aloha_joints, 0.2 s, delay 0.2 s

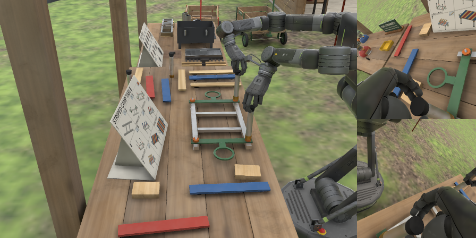R joints 85 31 -85 56 123 -94 -97, 519 -184 999, -1 1 -100, -54 84 1, 33, tips 15 23 124, 24 70 125, 7 71 125, -10 40 66, -21 39 59. L joints 102 33 -111 101 64 -91 120, 515 197 1000, 1 0 -100, -65 -76 0, 33, tips 15 -23 124, 24 -71 125, 6 -70 125, -10 -40 66, -22 -39 59. Torso joints 346. Base. Camera 803 1512 1717, 1 -86 -51, -100 -1 -1
[1.788, 0.572, -1.942, 1.770, 1.114, -1.593, 2.096, 0.34, 0.015, -0.023, 0.124, 0.024, -0.071, 0.125, 0.006, -0.070, 0.125, -0.010, -0.040, 0.066, -0.022, -0.039, 0.059, 1.489, 0.543, -1.491, 0.980, 2.139, -1.637, -1.688, 0.34, 0.015, 0.023, 0.124, 0.024, 0.070, 0.125, 0.007, 0.071, 0.125, -0.010, 0.040, 0.066, -0.021, 0.039, 0.059, 0.346, 0.000, 0.000, 0.000]

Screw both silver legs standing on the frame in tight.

[1.771, 0.532, -1.927, 1.716, 1.159, -1.662, 2.188, 0.34, 0.015, -0.023, 0.124, 0.024, -0.070, 0.125, 0.006, -0.070, 0.125, -0.010, -0.040, 0.066, -0.021, -0.039, 0.058, 1.501, 0.486, -1.510, 0.902, 2.128, -1.721, -1.814, 0.34, 0.015, 0.023, 0.124, 0.024, 0.070, 0.125, 0.007, 0.071, 0.125, -0.010, 0.040, 0.066, -0.021, 0.039, 0.060, 0.347, 0.000, 0.000, 0.000]
